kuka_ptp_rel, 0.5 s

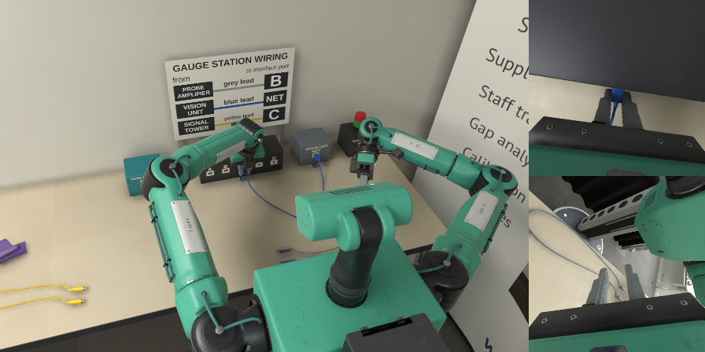R joints 90 58 -85 102 -32 107 4, 428 -253 1019, -74 39 -55, -41 39 83, 26. L joints 104 9 -112 66 -80 70 -124, 748 15 909, 23 0 -97, 0 -100 0, 16. Torso joints 536. Base. Camera -353 315 1927, 70 -24 -67, -29 -96 3

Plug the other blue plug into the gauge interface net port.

R: PTP_REL {A1 -0.08, A2 -0.07, A3 -0.02, A4 -0.07, A5 0.04, A6 -0.01, A7 -0.02}
R: GRIP(23.0)
L: PTP_REL {A1 0.11, A2 0.07, A3 -0.07, A4 0.23, A5 -0.13, A6 -0.05, A7 0.25}
L: GRIP(35.5)
SET_base({forward -0.4, left 0.0, turn_left 0.01})
